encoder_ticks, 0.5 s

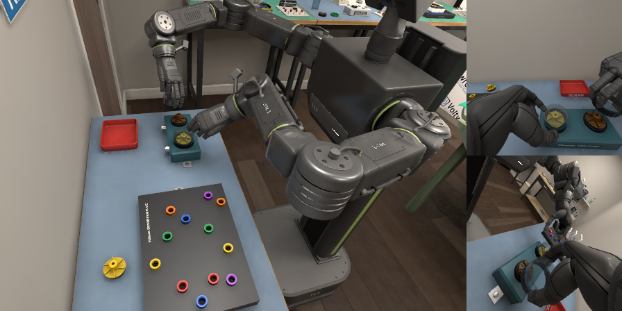R joints 101 54 -100 86 136 -71 -80, 524 -203 108, 10 11 -99, -22 97 9, 52, tips 12 7 104, 20 71 105, 5 72 105, -9 37 47, -18 35 43. L joints 97 22 -96 122 44 -80 140, 478 -64 110, 21 -55 -81, -93 -36 0, 24, tips 13 -14 105, 13 -64 105, 5 -37 62, -8 -34 56, -18 -33 50. Torso joints 642. Base. Camera 613 518 582, -28 -67 -69, -95 29 11
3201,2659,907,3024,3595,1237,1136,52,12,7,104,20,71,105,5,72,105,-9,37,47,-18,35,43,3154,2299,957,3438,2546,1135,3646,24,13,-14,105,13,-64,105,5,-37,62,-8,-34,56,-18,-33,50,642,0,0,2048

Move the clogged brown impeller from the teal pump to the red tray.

3085,2809,975,3061,3698,1428,956,37,14,27,102,19,61,104,5,62,103,-9,37,46,-18,35,43,3187,2036,880,3191,2568,1123,3807,23,13,-14,105,13,-64,105,5,-37,63,-8,-34,56,-18,-33,51,641,0,0,2048
